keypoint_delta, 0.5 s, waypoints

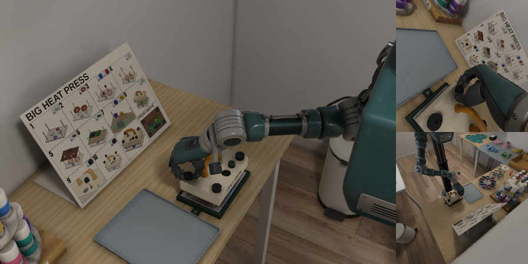R -34 928 874, 2 99 16, -99 -1 17, 20, tips 15 28 125, 24 63 125, 6 64 126, -10 40 66, -21 39 60. Base. Camera 1024, -1 66 75, 100 1 0

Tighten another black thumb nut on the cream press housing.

R496500501489500496529501498t504537483i497482493m499481490r500500494l501500496 B500500500
